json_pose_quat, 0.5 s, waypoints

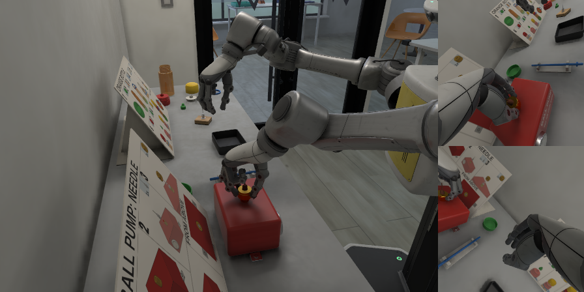R 651 10 203, 0 0 -100, 76 64 0, 22, tips 15 32 134, 25 69 136, 6 70 135, -11 44 71. L 541 280 113, -1 0 -100, -95 30 1, 22, tips 15 -31 134, 27 -69 135, 7 -69 135, -11 -47 60. Base. Camera 490 853 546, 16 -86 -48, -99 -17 -3
{"right": {"position": [0.651, 0.010, 0.203], "rotation": [0.001, 0.422, 0.907, 0.000], "gripper": 0.022, "thumb": [0.015, 0.032, 0.134], "index": [0.025, 0.069, 0.136], "middle": [0.006, 0.070, 0.135], "ring": [-0.011, 0.044, 0.071]}, "left": {"position": [0.541, 0.280, 0.113], "rotation": [0.004, 0.593, -0.805, -0.005], "gripper": 0.022, "thumb": [0.015, -0.031, 0.134], "index": [0.027, -0.069, 0.135], "middle": [0.007, -0.069, 0.135], "ring": [-0.011, -0.047, 0.060]}, "base": [0.000, 0.000, 0.000]}

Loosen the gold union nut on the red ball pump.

{"right": {"position": [0.651, 0.009, 0.203], "ring": [-0.011, 0.044, 0.072]}, "left": {"rotation": [-0.002, 0.912, -0.411, -0.001], "gripper": 0.008, "thumb": [0.018, -0.061, 0.123], "index": [0.023, -0.053, 0.130], "middle": [0.006, -0.054, 0.129]}}
